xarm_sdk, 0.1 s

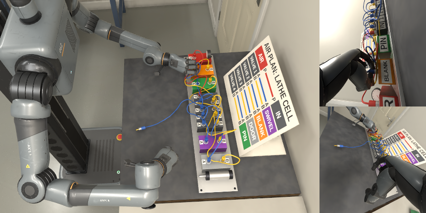R 436 -347 122, 1 1 -100, 57 82 1, 39, tips 17 8 115, 27 84 117, 6 44 75, -13 40 66. L 610 157 68, 89 27 -37, -41 82 -39, 0, tips 11 -37 107, 25 -56 111, 6 -46 63, -14 -43 56. Base. Camera 454 -736 1137, -2 54 -84, 100 -3 -5
right.set_servo_cartesian([436.4, -346.9, 121.7, 179.5, 0.0, 145.1])
right.set_gripper_position(348)
right.move_thumb(16.7, 8.2, 115.3)
right.move_index(27.2, 84.0, 117.0)
right.move_middle(5.6, 44.0, 75.1)
right.move_ring(-13.1, 40.1, 66.4)
left.set_servo_cartesian([609.9, 157.3, 68.2, -133.3, 57.5, -111.8])
left.set_gripper_position(0)
left.move_thumb(10.9, -37.2, 106.6)
left.move_index(24.7, -56.5, 111.4)
left.move_middle(5.6, -45.6, 63.1)
left.move_ring(-13.6, -43.4, 56.3)
base.move(0.0, 0.0, 0.0)

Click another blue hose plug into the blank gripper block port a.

right.set_servo_cartesian([438.5, -345.1, 121.1, 179.7, -0.1, 145.1])
right.set_gripper_position(354)
right.move_thumb(16.7, 8.1, 115.3)
right.move_index(27.2, 84.4, 117.1)
right.move_middle(5.6, 44.1, 75.0)
right.move_ring(-13.3, 40.2, 66.1)
left.set_servo_cartesian([607.6, 164.8, 45.9, -136.1, 57.5, -114.1])
left.move_thumb(21.1, -58.1, 93.1)
left.move_index(22.6, -31.3, 91.6)
left.move_middle(5.6, -45.6, 63.2)
left.move_ring(-13.6, -43.3, 56.4)
